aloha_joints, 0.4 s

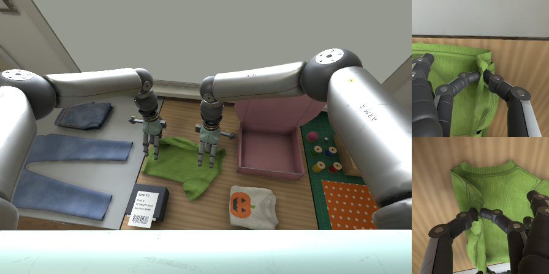R joints 85 6 -118 76 -62 7 -5, 508 -16 61, -9 2 -100, -97 21 10, 1, tips 0 -12 144, 23 78 145, 0 6 144, -23 80 145. L joints 80 26 -111 70 -68 3 -56, 560 213 42, -10 2 -99, 97 -20 -10, 0, tips 0 11 144, 23 -77 145, 0 -6 144, -23 -89 140. Torso joints 796. Base. Head 0 57. Camera 126 1 749, 54 0 -84, 0 -100 0
[1.391, 0.450, -1.938, 1.221, -1.180, 0.050, -0.973, 0.00, 0.000, 0.011, 0.144, 0.023, -0.077, 0.145, 0.000, -0.006, 0.144, -0.023, -0.089, 0.140, 1.486, 0.100, -2.059, 1.334, -1.078, 0.121, -0.092, 0.00, 0.000, -0.012, 0.144, 0.023, 0.078, 0.145, 0.000, 0.006, 0.144, -0.023, 0.080, 0.145, 0.796, 0.000, 0.000, 0.000, -0.001, 0.999]

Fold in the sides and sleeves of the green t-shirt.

[1.377, 0.459, -1.940, 1.235, -1.169, 0.035, -0.968, 0.00, 0.000, 0.001, 0.140, 0.023, -0.078, 0.145, 0.000, 0.007, 0.138, -0.023, -0.089, 0.139, 1.447, 0.095, -2.071, 1.334, -1.054, 0.087, -0.087, 0.00, 0.000, -0.002, 0.139, 0.023, 0.078, 0.145, 0.000, -0.006, 0.138, -0.023, 0.080, 0.145, 0.796, 0.000, 0.000, 0.000, -0.002, 0.999]
